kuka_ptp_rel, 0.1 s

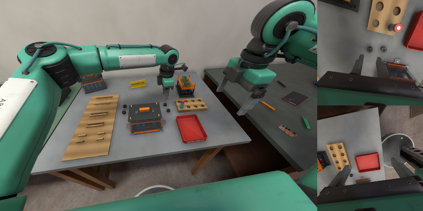R joints 123 68 -88 130 -59 106 -23, 372 -297 215, -1 0 -100, -100 0 1, 110. L joints 106 1 -100 77 107 -84 -15, 581 -117 86, 1 0 -100, -100 -1 -1, 34. Torso joints 523. Base. Head -8 45. Camera 136 -14 456, 70 -10 -71, -14 -99 0

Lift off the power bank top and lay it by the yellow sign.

R: PTP_REL {A1 0.03, A2 -0.07, A3 0.02, A4 -0.01, A5 0.05, A6 0.01, A7 0.07}
L: PTP_REL {A1 1.48, A2 1.74, A3 0.79, A4 2.54, A5 0.95, A6 -0.78, A7 0.67}
